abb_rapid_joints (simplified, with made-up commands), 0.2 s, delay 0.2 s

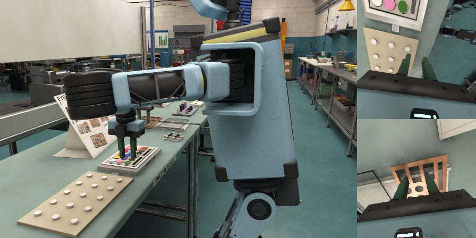R joints 95 42 -105 53 -82 71 99, 577 -430 37, 0 0 -100, 100 2 0, 41. L joints 100 50 -100 129 81 -82 -11, 340 198 109, 0 0 -100, -100 0 0, 30. Torso joints 500. Base. Camera -89 964 467, 30 -92 -26, -95 -31 0
T_ROB_R: MoveAbsJ [94.9,42.0,-105.3,52.8,-81.8,70.8,98.9], v10, fine, tool0;
T_ROB_R: g_MoveTo 41.2;
T_ROB_L: MoveAbsJ [99.6,50.4,-100.3,128.8,81.1,-81.6,-10.7], v10, fine, tool0;
T_ROB_L: g_MoveTo 30.4;
Set_torso [499.6];
Set_base [0.0,0.0,0.0];

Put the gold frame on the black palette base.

T_ROB_R: MoveAbsJ [102.4,48.0,-108.1,68.3,-82.4,73.6,101.6], v400, fine, tool0;
T_ROB_R: g_MoveTo 36.3;
Set_base [-0.1,0.0,0.0];
